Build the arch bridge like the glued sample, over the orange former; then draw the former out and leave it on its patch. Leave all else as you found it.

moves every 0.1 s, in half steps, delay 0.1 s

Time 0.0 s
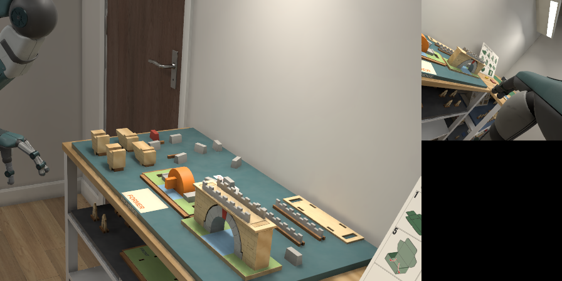C520 R404642574545588485579453462096t515488623i521606624m504606625e414546565

hold
R518488509495490507500
R545468524485474517500
R566452537478460524500
R575444543474456527500
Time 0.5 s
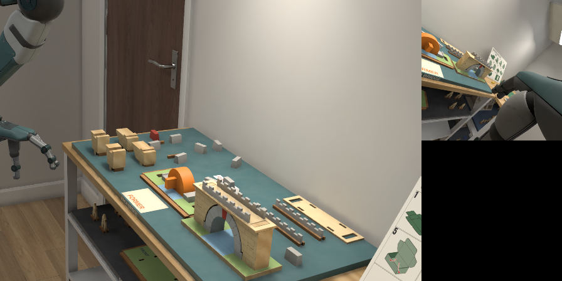C520 R410637577539590484587458476096t515488623i521606624m504606625e417537569

R578440547472454527500
R578440547470452528500
R576440549470454526500
R578440549472454523500
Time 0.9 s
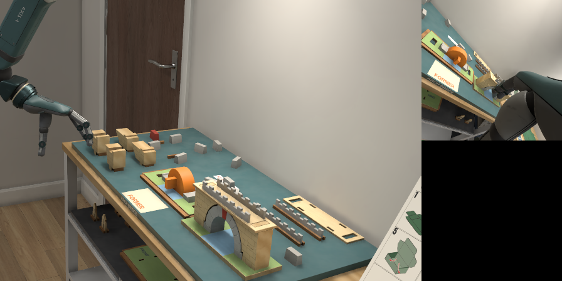C520 R427625586527593475596476516096t515488623i521606624m504606625e418504585

R578440549472456523500
R576440549472456523500
R574440550473456521500
R574442550473456521500
